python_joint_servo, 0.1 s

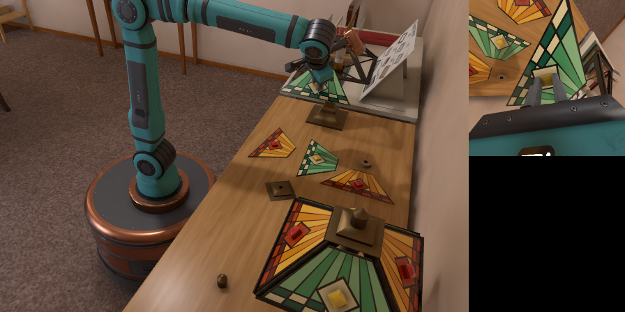R joints -24 -2 100 33 81 -45, 548 346 274, -17 51 -84, -86 34 38, 21. Base. Camera 1061 -620 809, -53 58 -62, 74 68 1
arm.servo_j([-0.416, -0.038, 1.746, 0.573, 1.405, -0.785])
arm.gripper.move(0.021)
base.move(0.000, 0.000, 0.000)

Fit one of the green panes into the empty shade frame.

arm.servo_j([-0.492, -0.009, 1.702, 0.696, 1.364, -0.730])
arm.gripper.move(0.000)
